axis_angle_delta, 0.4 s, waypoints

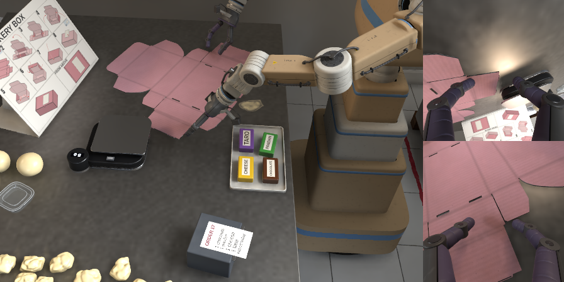R 591 -100 30, 41 52 -74, 62 -76 -19, 59, tips 0 -38 146, 0 38 147. L 630 343 51, 57 0 -82, 35 91 24, 60, tips 0 39 146, 0 -38 147. Base. Camera 538 1418 1114, 3 -69 -72, -100 -5 2

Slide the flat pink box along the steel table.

right position: -0.2 0.1 -1.5; rotation: -0.37 -0.69 -0.62 0.1; gripper: 6.0; thumb: 0.0 0.0 -0.1; index: 0.0 0.1 0.0
left position: -0.3 -0.2 -3.6; rotation: 0.08 -0.97 -0.21 0.3; gripper: 6.0; thumb: 0.0 0.0 0.0; index: 0.0 0.0 0.0
base: 0.0 0.0 0.0
